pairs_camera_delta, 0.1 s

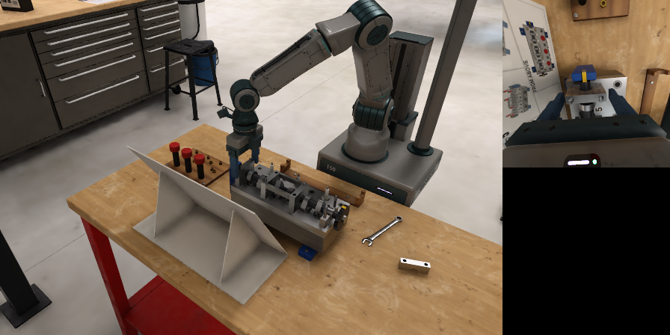R -18 -4 1095, 0 82 58, 61 -46 65, 84. Base. Camera 783, 0 -81 -58

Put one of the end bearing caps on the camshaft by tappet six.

position x=+0 y=+1 z=+0 rotation rx=+0.0 ry=+0.0 rz=-0.1 grip=-1 | base forward=+0 left=+0 turn_left=+0.0
